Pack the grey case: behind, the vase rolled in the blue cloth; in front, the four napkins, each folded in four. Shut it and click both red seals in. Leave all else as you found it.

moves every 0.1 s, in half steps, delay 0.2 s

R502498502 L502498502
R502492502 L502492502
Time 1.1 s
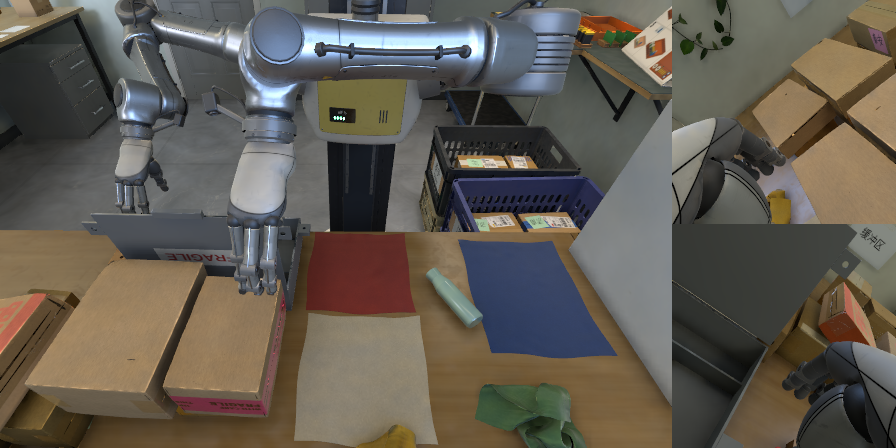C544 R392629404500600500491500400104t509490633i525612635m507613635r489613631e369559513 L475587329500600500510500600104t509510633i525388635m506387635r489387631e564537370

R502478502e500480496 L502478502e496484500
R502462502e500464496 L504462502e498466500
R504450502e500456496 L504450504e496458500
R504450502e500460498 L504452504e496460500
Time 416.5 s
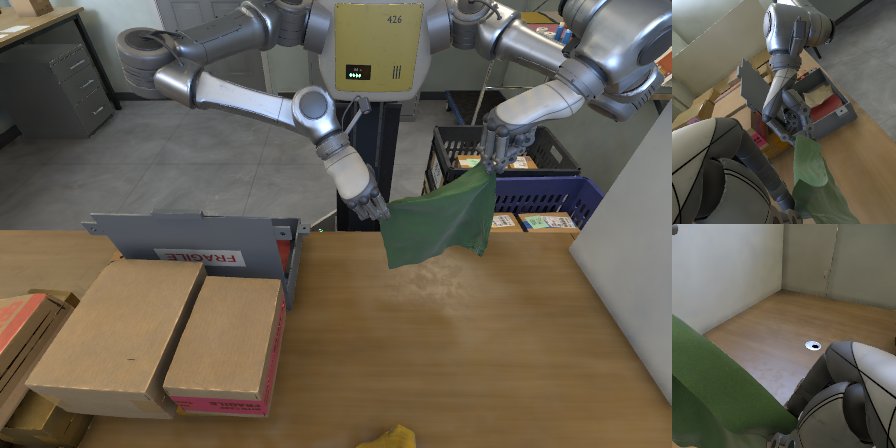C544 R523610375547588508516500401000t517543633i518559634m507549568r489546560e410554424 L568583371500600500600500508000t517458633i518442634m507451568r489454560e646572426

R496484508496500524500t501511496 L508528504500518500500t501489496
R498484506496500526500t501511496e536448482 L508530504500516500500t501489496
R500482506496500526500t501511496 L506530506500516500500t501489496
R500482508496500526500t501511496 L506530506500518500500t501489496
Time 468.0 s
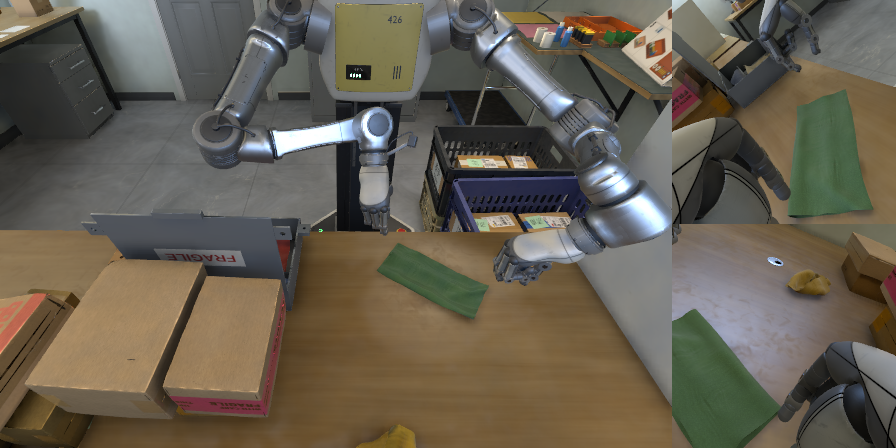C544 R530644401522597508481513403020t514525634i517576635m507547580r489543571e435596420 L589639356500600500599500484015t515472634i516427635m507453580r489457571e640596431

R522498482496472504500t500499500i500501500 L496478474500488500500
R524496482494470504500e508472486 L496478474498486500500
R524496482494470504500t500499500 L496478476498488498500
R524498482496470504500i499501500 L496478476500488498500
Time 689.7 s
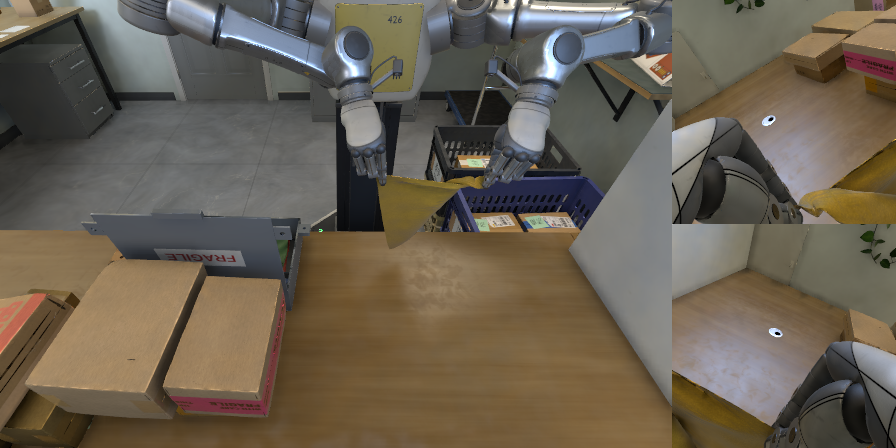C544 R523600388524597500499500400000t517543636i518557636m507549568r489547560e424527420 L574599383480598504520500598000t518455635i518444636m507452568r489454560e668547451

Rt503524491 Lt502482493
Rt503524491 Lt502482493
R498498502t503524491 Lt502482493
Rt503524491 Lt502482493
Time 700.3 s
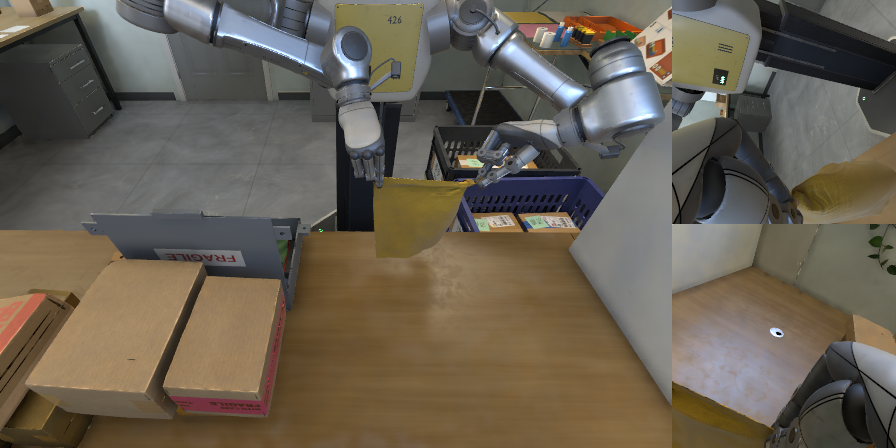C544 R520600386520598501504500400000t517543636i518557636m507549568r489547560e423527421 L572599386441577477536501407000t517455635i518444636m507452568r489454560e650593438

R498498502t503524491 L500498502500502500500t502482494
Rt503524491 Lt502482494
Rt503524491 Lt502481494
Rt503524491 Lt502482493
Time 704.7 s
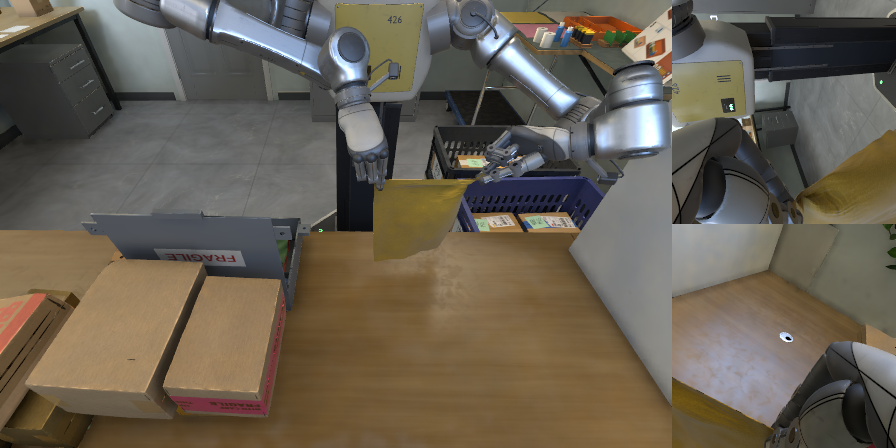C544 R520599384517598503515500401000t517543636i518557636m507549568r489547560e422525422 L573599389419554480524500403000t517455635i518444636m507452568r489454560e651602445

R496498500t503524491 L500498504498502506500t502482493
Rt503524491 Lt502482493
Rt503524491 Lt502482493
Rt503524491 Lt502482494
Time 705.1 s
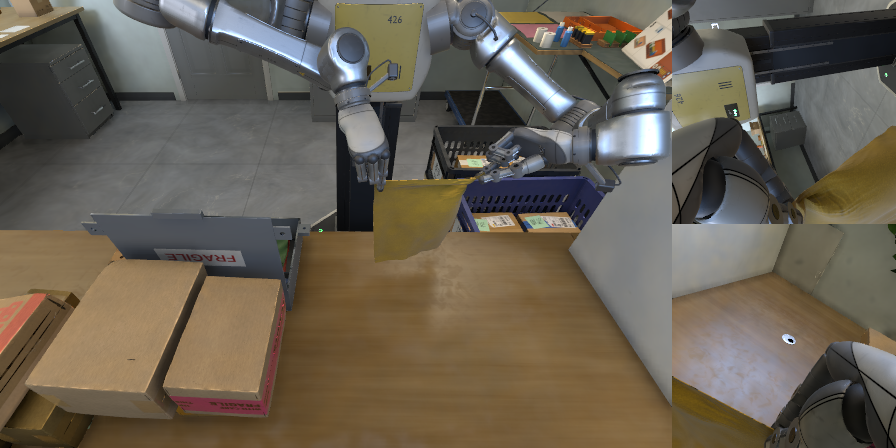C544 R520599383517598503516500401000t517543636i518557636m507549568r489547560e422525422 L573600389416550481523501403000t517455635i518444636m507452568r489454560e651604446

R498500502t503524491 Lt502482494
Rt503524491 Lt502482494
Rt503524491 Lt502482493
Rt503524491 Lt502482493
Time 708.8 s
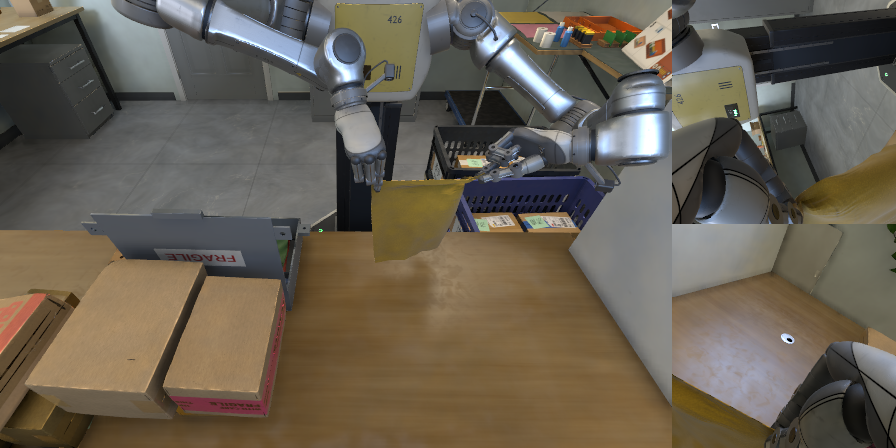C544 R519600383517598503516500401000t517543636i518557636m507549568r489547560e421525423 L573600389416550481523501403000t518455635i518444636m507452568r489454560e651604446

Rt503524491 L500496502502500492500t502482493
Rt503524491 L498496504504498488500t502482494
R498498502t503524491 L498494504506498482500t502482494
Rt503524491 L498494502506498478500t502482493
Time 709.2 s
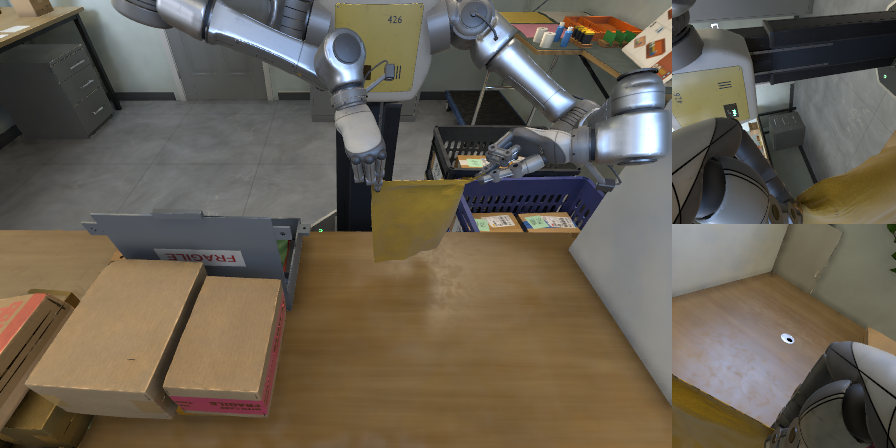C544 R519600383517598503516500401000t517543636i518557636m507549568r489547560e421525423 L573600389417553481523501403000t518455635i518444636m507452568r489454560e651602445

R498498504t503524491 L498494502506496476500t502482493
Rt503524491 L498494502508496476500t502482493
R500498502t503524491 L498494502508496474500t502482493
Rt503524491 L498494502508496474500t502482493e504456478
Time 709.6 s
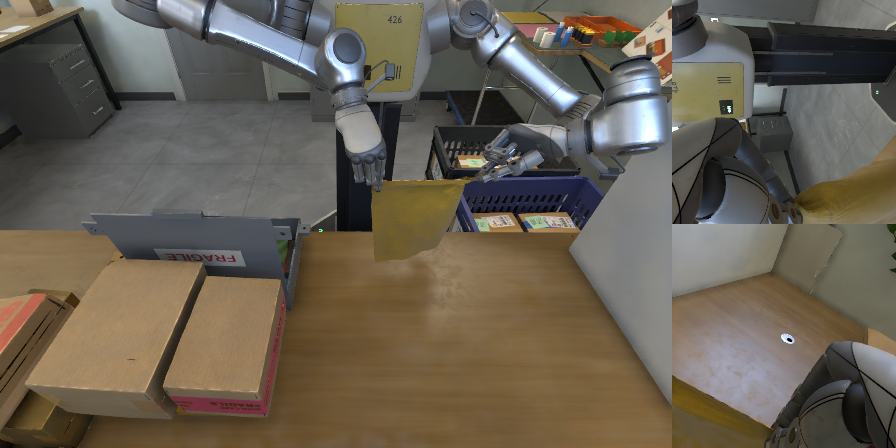C544 R519600383517598503516500401000t517543636i518557636m507549568r489547560e421525423 L573600389427566482525502403000t518455635i518444636m507452568r489454560e651597441

Rt503524491 L496494502508496474500t502482493e510442478
R498498504t503524491 L496494502508496474500t502482493
R500498504t503524491 L498494502508496474500t502482494
Rt503524491 L498494502508496474500t502482494
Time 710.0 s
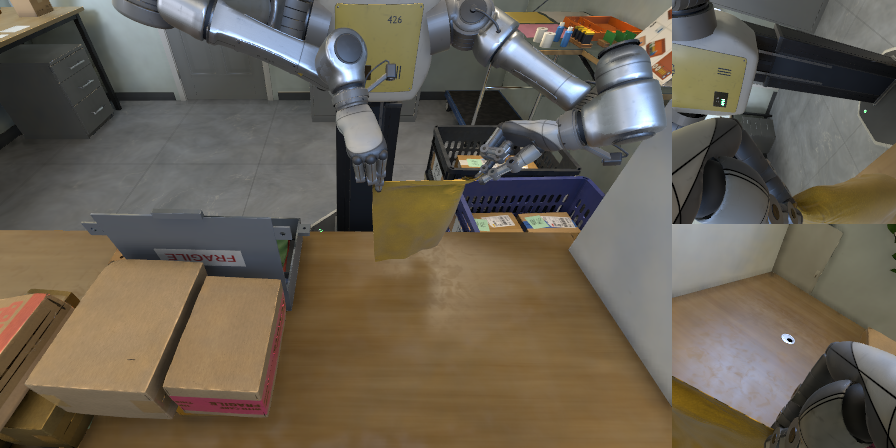C544 R520600383517598503516500401000t517543636i518557636m507549568r489547560e421525423 L573600389441579485528502404000t518455635i518444636m507452568r489454560e652587437

Rt503524491 L496494502508496474500t502482493e494456478
R498500502t503524491 L496496502506496476500t502482493e496446478
Rt503524491 L498494502506496476500t502482493
R500498502t503524491 L498496502508496474500t502482493e488458476
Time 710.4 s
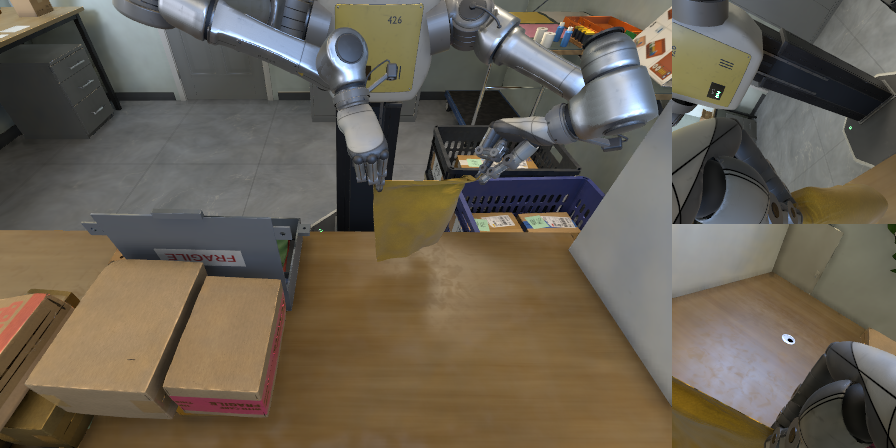C544 R520599383517598503516500401000t517543636i518557636m507549568r489547560e422525422 L573599389456589488531502405000t518455635i518443636m507452568r489454560e651578432

R500498502t503524491 L496496502508496474500t502482493e486448474
Rt503524491 L496496502508496474500t502482493
Rt503524491 L496496502508496474500t502482493e482460476
R498498502t503524491 L496498502506496476500t502482493e480456476
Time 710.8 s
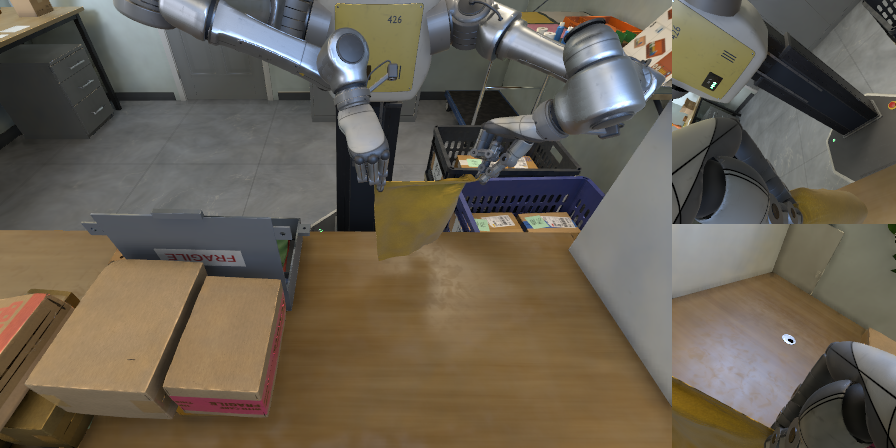C544 R520600383517598503517500401000t517543636i518557636m507549568r489547560e422525422 L573599389473596492534502406000t518455635i518443636m507452568r489454560e648570428

Rt503524491 L498496502506496480500t502482493
Rt503524491 L500496502504498484500t502482493
R498500502t503524491 L500498502504498488500t502482494
Rt503524491 L500498502502498492500t502482494
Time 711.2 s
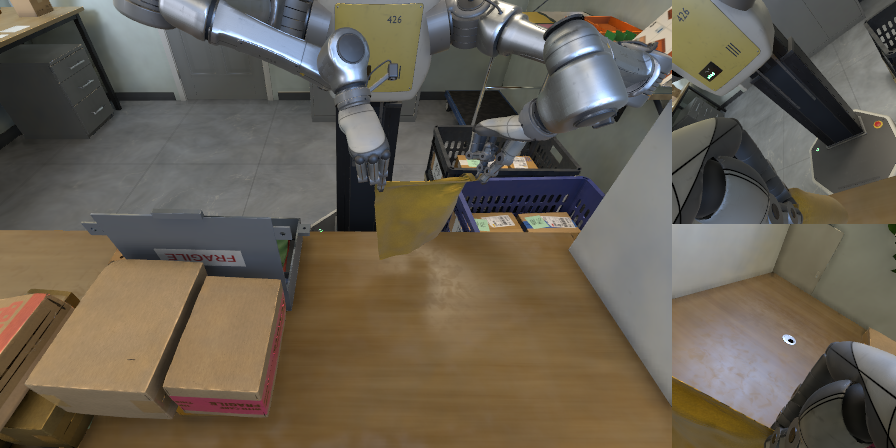C544 R521599383517598503517500401000t517543636i518557636m507549568r489547560e422525422 L572599389488599496537501407000t518454635i518443636m507452568r489454560e645563424

Rt503524491 Lt502482493
Rt503524491 Lt502483493
Rt503524491 Lt502483493
Rt503524491 Lt502483494
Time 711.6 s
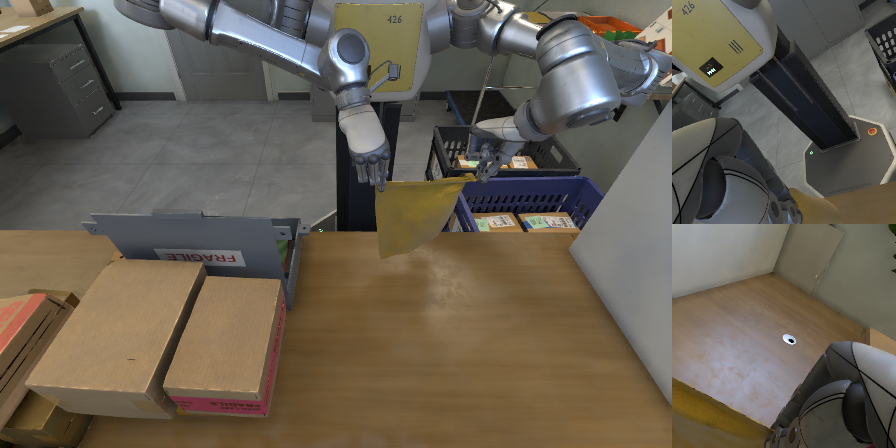C544 R521600383517598503517500401000t517543636i518557636m507549568r489547560e422525422 L572599389492600497537500407000t518454635i518443636m507452568r489454560e644563423

Rt503524491 Lt502483494
Rt503524491 Lt502483494
Rt503524491 Lt502483494
Rt503524491 Lt502483494
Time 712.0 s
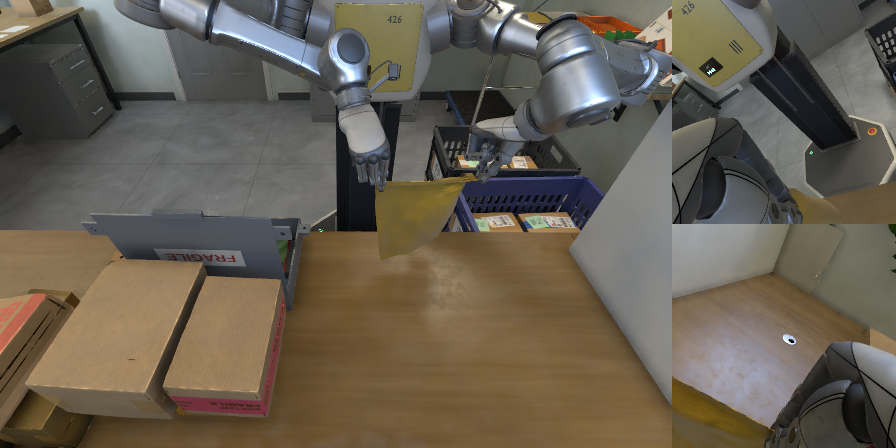C544 R521600383517598503517500401000t517543636i518557636m507549568r489547560e422525422 L572599389492600497537500407000t518454635i518443636m507452568r489454560e644563423

Rt503524491 L500498502496500500500t502483494
R496498500t503524491 L500498502492500500500t502483493
R496498498t503524491 L498498500488500500500t502483493
R496498496t503524491 L496498498482500500500t502483494
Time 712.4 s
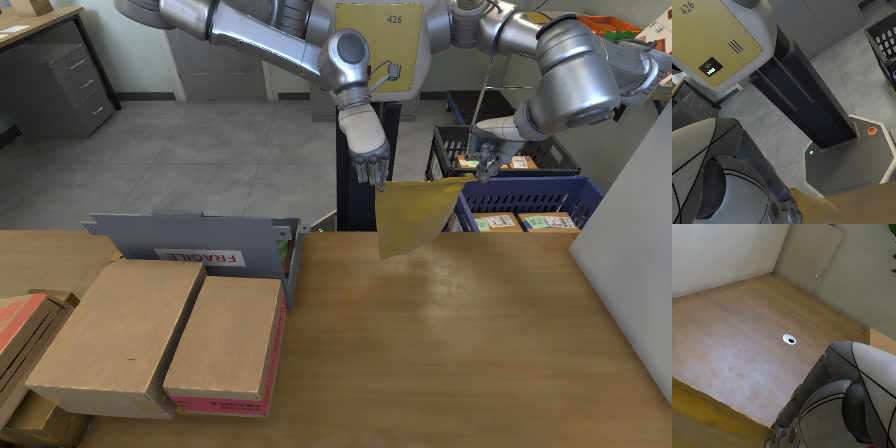C544 R521600383517598503517500401000t517543636i518557636m507549568r489547560e422525422 L572599389491600495537499407000t518454635i518443636m507452568r489454560e644563424

R496498494t503524491 L494500498476498502500t502483494
R496498494500498500500t503524491 L492500498470498502500t502483494e516494514
R498498494t503524491 L492498496468498502500t502483494
R498498494t503524491 L492498496468500504500t502483494
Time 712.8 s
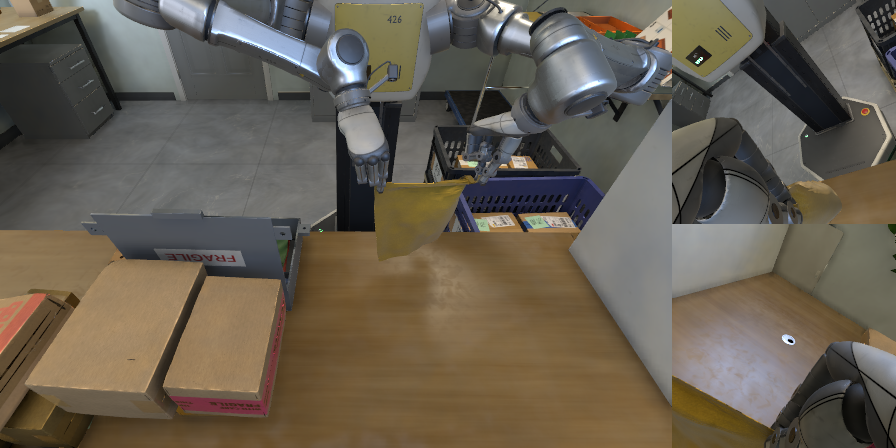C544 R520600382517598503517500401000t517543636i518557636m507549568r489547560e422525422 L571599387490598481538486409000t518454635i518443636m507452568r489454560e648562426

R498498494500502500500t503524491 L492500496470502506500t502483494
R498498494t503524491 L494500494470502506500t502483494
R498498492t503524491 L492502494468504506500t502483494
R498498492t503524491 L492502496468504506500t502483494
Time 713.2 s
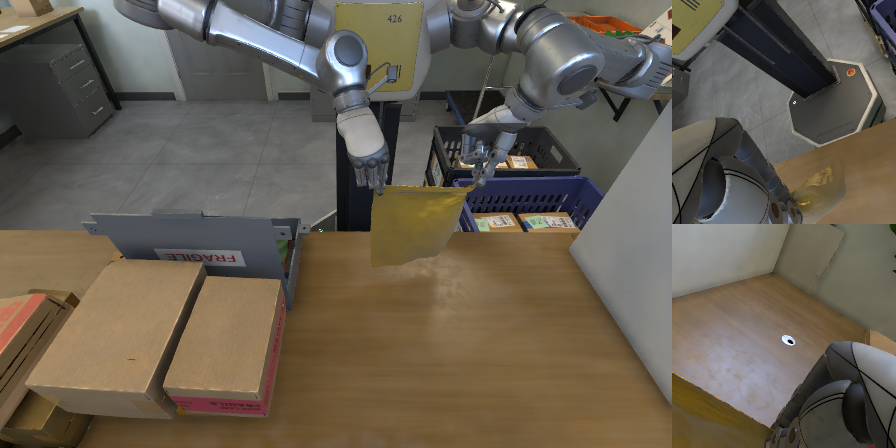C544 R520600380517598503517500401000t517543636i518557636m507549568r489547560e422525422 L569599385487590459539467414000t518454635i518443636m507452568r489454560e652563430

R500498494498502500500t503524491 L492500496470504506500t502483494
R502498496t503524491 L494500496470504508500t502483494
R500498494t503524491 L494502494470504508500t502483494
R500498494500502500500t503524491 L494502494470504510500t502483494
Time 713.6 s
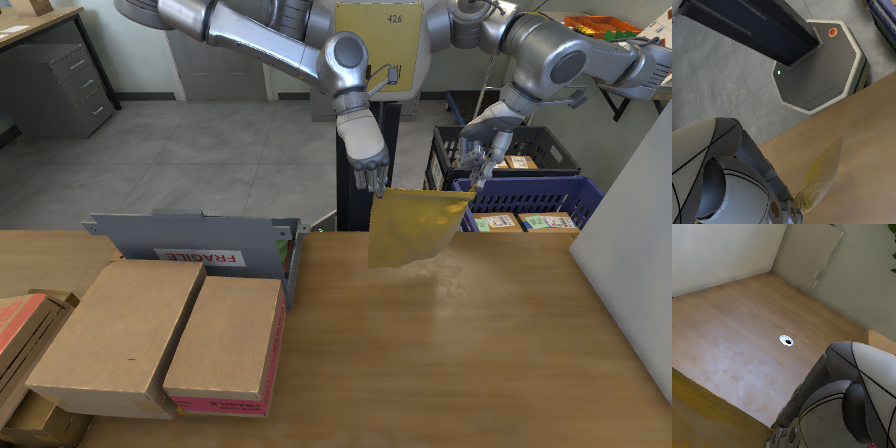C544 R520600378517599503516500401000t517543636i518557636m507549568r489547560e423526421 L567599382481578440538450422000t518454635i518443636m507452568r489454560e656566435

R496498492t503524491 L494502494472504510500t502483494
R494498492t503524491 L494502492472504510500t502483494
R492498490500502500500t503524491 L494502492470504512500t502483494
R492498490t503524491 L494504492470504512500t502483494
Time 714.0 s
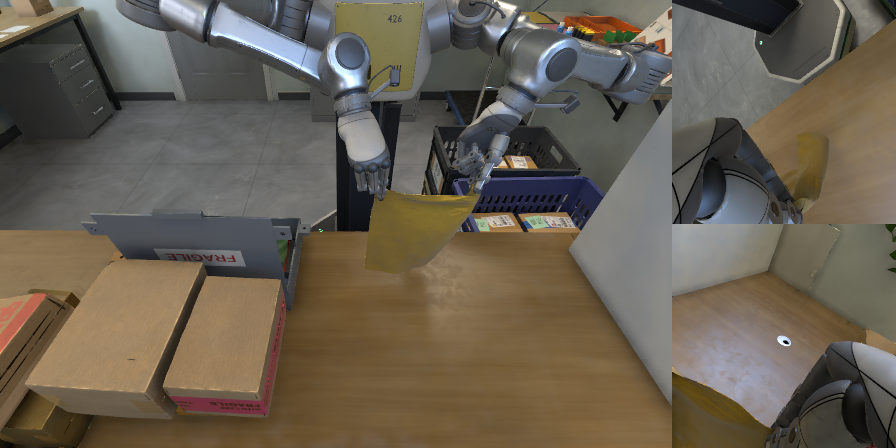C544 R520600376517599502515500401000t517543636i518557636m507549568r489547560e423526421 L566599380474562426540437433000t518454635i518443636m507452568r489454560e660571441

R492498492t503524491 L494504490470506510500t502483494
R492498492500502500500t503524491 L494502490470506510500t502483494
R492498492t503524491 L494502492472506510500t502483494
R492498496500502500500t503524491 L496504496472508510500t502483494
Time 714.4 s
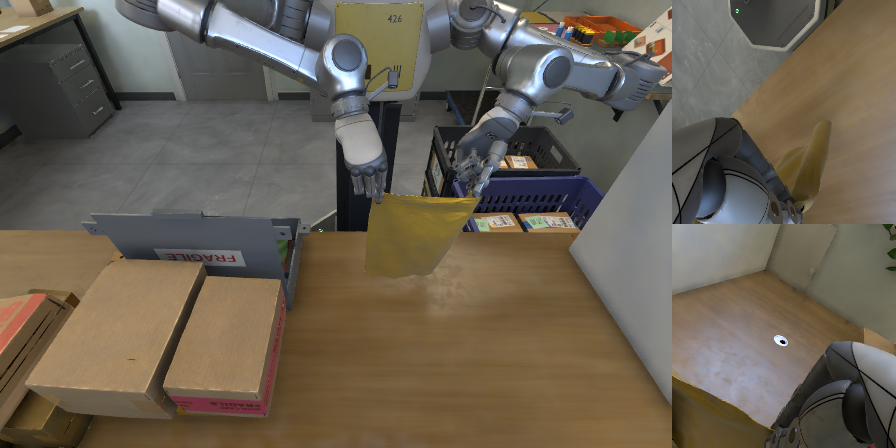C544 R518599374517599503514500401000t517543636i518557636m507549568r489547560e422526422 L565600377467542416544428446000t518454635i518443636m507452568r489454560e663578447

Rt503524491 L496504498470508508500t502483494
R494498502498502500500t503524491 L496504500470508508500t502483494
R494498504t503524491 L496504504470510508500t502483494
R494500508500502500500t503524491 L496504506470510506500t502483493
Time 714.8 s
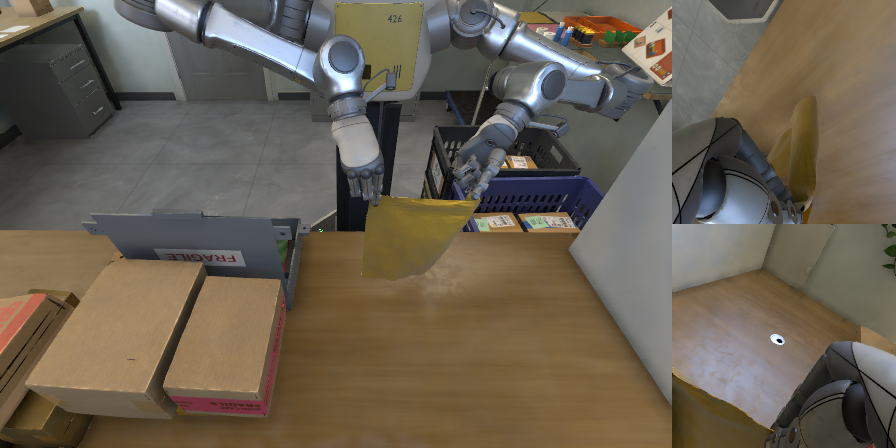C544 R517599372517599502512500401000t517543636i518557636m507549568r489547560e422526422 L564600375460521411547421460000t518454635i518443636m507452568r489454560e665586455

R494500510t503524491 L496502508470512504500t502483493
R494498512500502500500t503524491 L498502508472512502500t502483494
R494498512500502500500t503524491 L498502508472512500500t502483494
R496498514500502500500t503524491e502496502 L498504508472514500500t502483494
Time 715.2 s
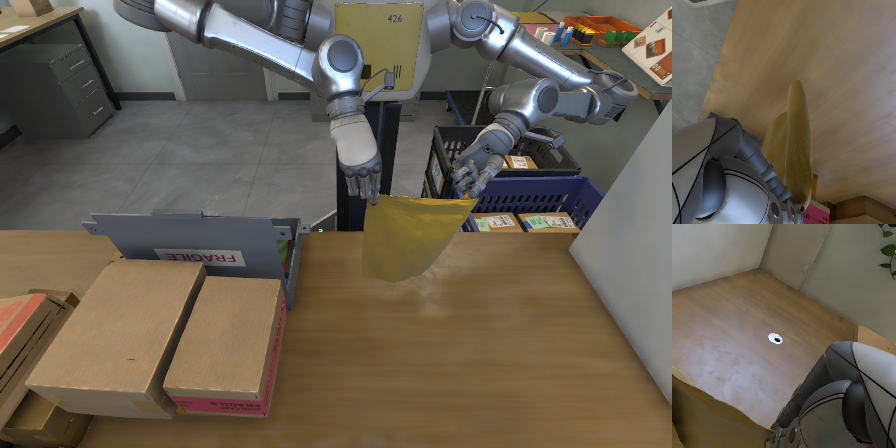C544 R516600373517599502511500401000t517543636i518557636m507549568r489547560e421526422 L563600376452501413547416473000t518454635i518443636m507452568r489454560e667593463

R496498514500502500500t503524491e502494502 L498504510472514498500t502483494
R496498514500502500500t503524491 L498502510472514498500t502483494
R496498514500502500500t503524491 L498500508472514496500t502483494
R496500514t503524491 L498502508472514494500t502483494
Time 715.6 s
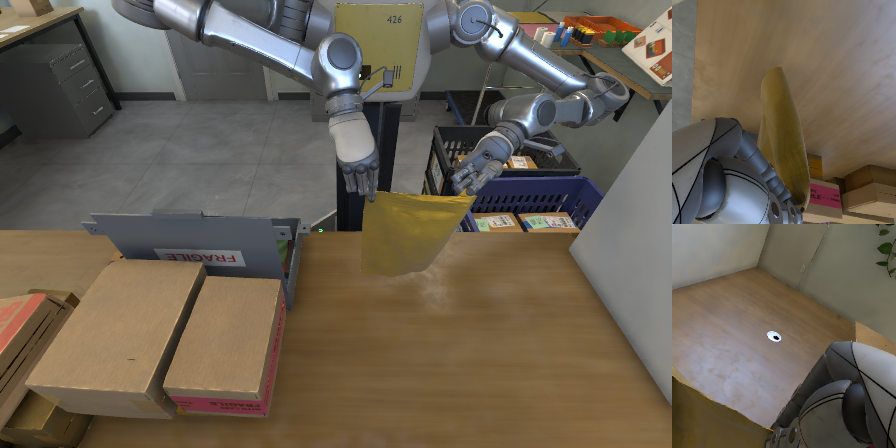C544 R516599376517599502510500400000t517543636i518557636m507549568r489547560e420525423 L562600378443483420545412486000t518454635i518443636m507452568r489454560e668596469

R496500512500502500500t503524491 L498502508476512494500t502483494
R496498510t503524491 L500502506478512494500t502483494
R496498508t503524491 L500500506482510496500t502483494
R498498508t503524491 L498498506486506496500t502483494
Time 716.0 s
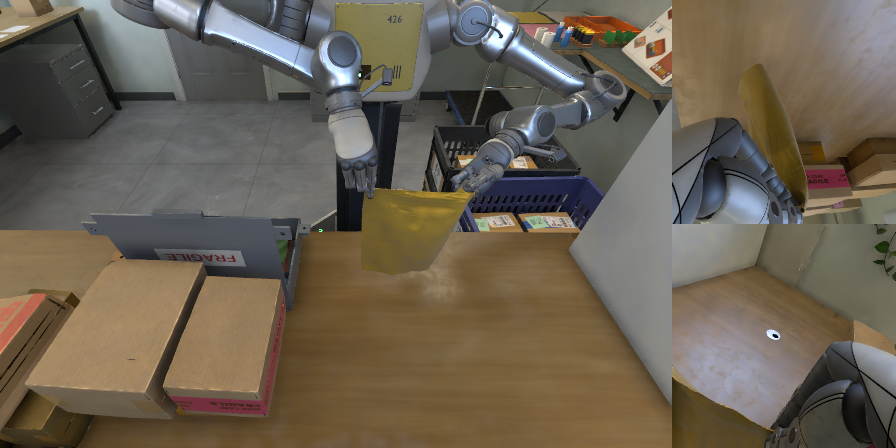C544 R515600378517599501508500400000t517543636i518557636m507549568r489547560e420525423 L562600379435471430541409499000t518454635i518443636m507452568r489454560e670595472

Rt503524491 L498498504492504498500t502483493
R498498504t503524491 Lt502483493
Rt503524491 Lt502483494
Rt503524491 Lt502483494
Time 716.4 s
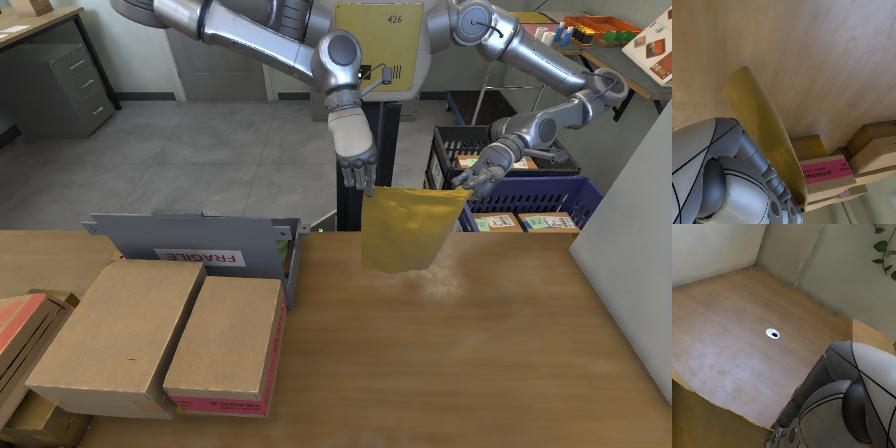C544 R515599379517599501508500400000t517543636i518557636m507549568r489547560e420525424 L562600380431467436539408505000t518454635i518443636m507452568r489454560e671594473

Rt503524491 Lt502483494
Rt503524491 Lt502483494
Rt503524491 Lt502483494
Rt503524491 Lt502483494
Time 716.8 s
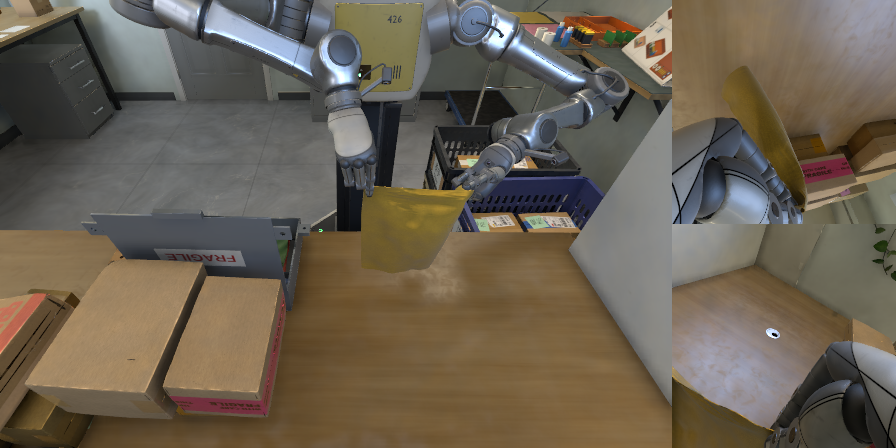C544 R515600379517599501508500400000t517543636i518557636m507549568r489547560e420525424 L562600380431467436539408505000t518454635i518443636m507452568r489454560e670594473

Rt503524491 Lt502483494
Rt503524491 Lt502483494
R498498504t503524491 L498498504496500500500t502483494
R496498506t503524491 L496500504490500500500t502483494
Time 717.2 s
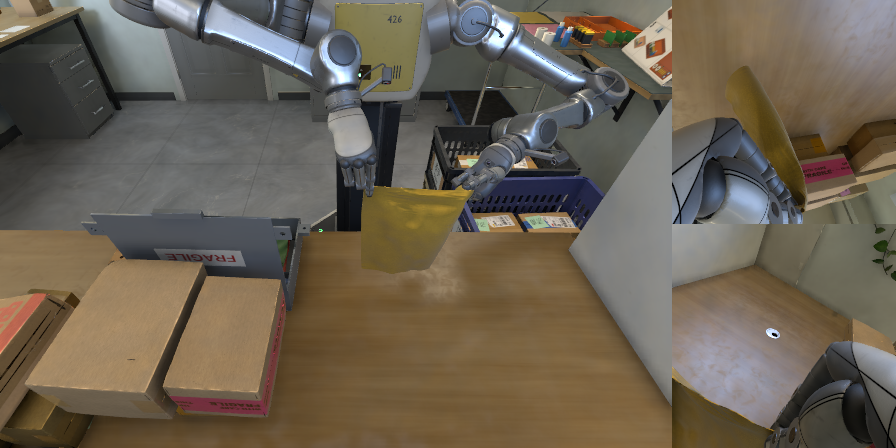C544 R515600379517599501508500400000t517543636i518557636m507549568r489547560e420525424 L562600380431467436539408505000t518454635i518443636m507452568r489454560e670594473

R494498508500502500500t503524491 L496500506486502500500t502483494
R494500510t503524491 L494500508480502502500t502483493
R494498512t503524491 L494500508476502502500t502483493
R494498512t503524491 L494502508472502502500t502483494
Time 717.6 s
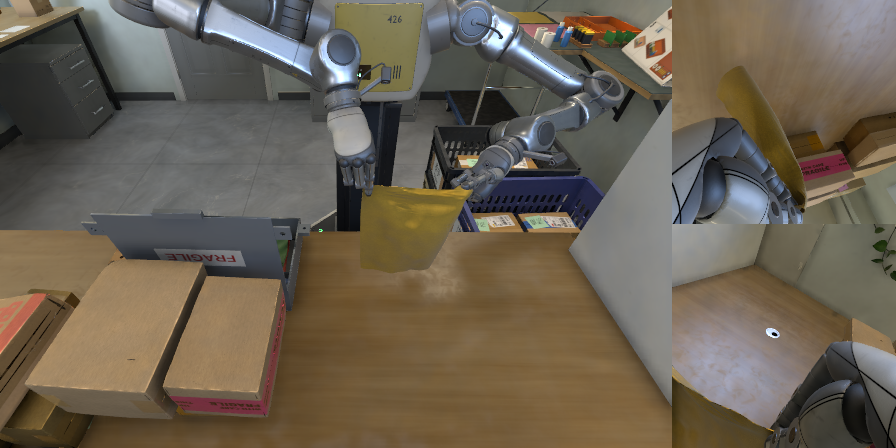C544 R514599380517599501508500400000t517543636i518557636m507549568r489547560e419525424 L562600381430462439539409512000t518454635i518443636m507452568r489454560e669600476

R494498512t503524491 L494502508470504502500t502483494
R494500512t503524491 L494500508472504500500t502483494
R494498510500502500500t503524491 L496500508472504496500t502483494
R496498510t503524491 L496500508472504494500t502483494
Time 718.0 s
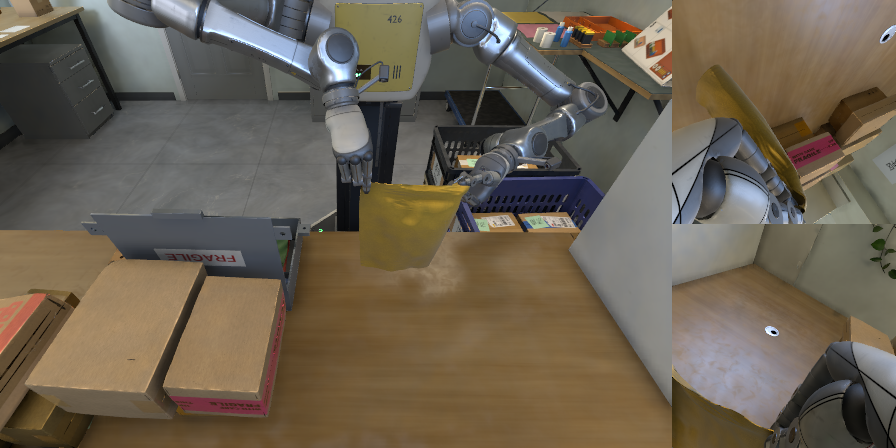C544 R513600382517599501507500400000t517543636i518557636m507549568r489547560e418525425 L561600382430449450541414529000t518454635i518443636m507452568r489454560e666608480

R496498512t503524491 L498500506472506492500t502483494
R496498512t503524491 L498500506474506490500t502483494
R496498510t503524491 L498498506474506490500t502483494
R496498508500502500500t503524491 L498498504472504492500t502483494e490516496
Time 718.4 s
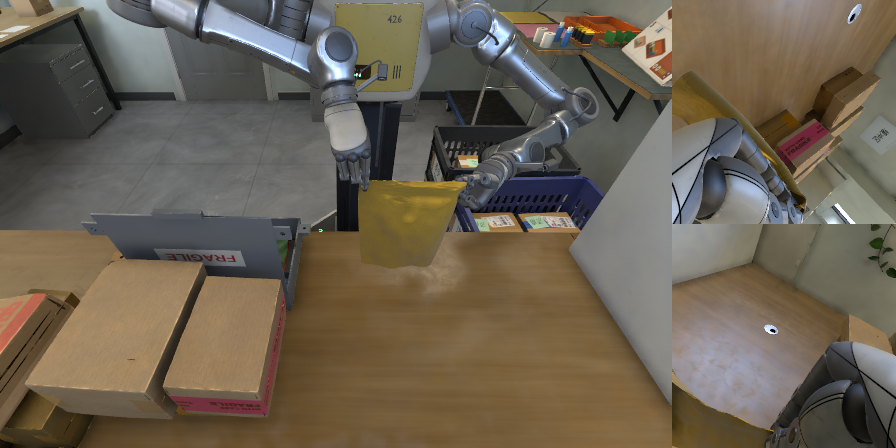C544 R513600384517599501507500400000t517543636i518557636m507549568r489547560e417525425 L560600384425444464539420545000t518454635i518443636m507452568r489454560e665610480

R496498508t503524491 L498498504474506490500t502483494e490516496
R498500510t503524491 L498498504476506488500t502483494
R498498510t503524491 L498498504476506486500t502483493
R498500510t503524491 L500496504474506484500t502483493
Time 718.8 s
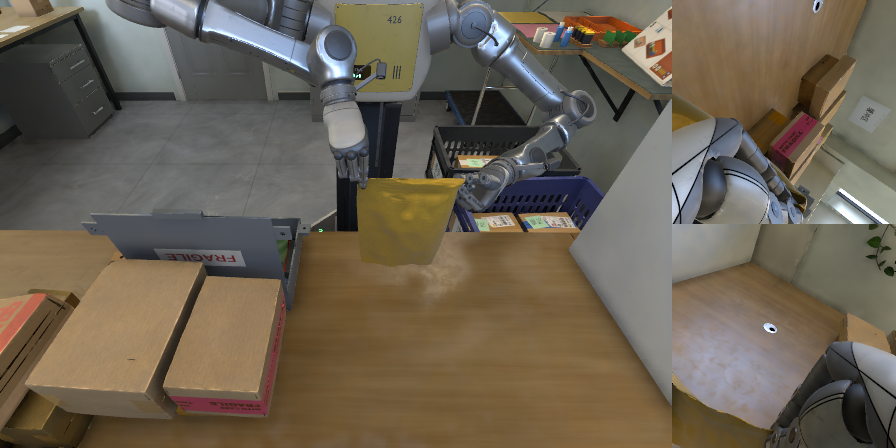C544 R512599386517599501506500400000t517543636i518557636m507549568r489547560e417525425 L560600385420444478535427558000t518454635i518443636m507452568r489454560e663612480

R498498508t503524491 L500496504474506484500t502483494e498498490
R498498508500502500500t503524491 L500496504476506484500t502483494e494504490
R498498508t503524491 L500496504478506484500t502483494
R498498508t503524491 L500494504476508484500t502483494
